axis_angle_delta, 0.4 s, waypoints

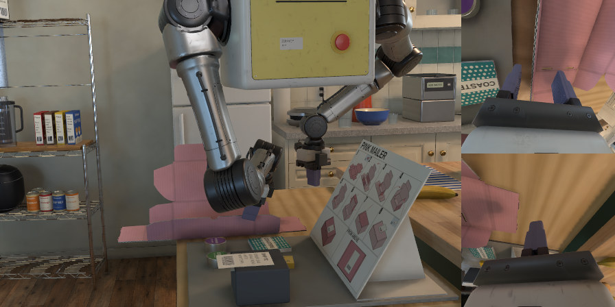R 394 -221 117, 0 0 -100, 25 -97 0, 0. L 280 28 84, 35 19 -92, 92 -24 30, 56. Base. Camera -1168 486 506, 95 -27 -17, -28 -96 -3

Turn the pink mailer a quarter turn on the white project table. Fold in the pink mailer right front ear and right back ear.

right position: -3.0 2.3 -0.3; rotation: 0.00 -0.65 -0.76 6.4; gripper: 4.0
left position: 3.7 4.3 2.2; rotation: 0.07 0.28 -0.96 26.2; gripper: 6.4
base: 0.0 0.0 0.0
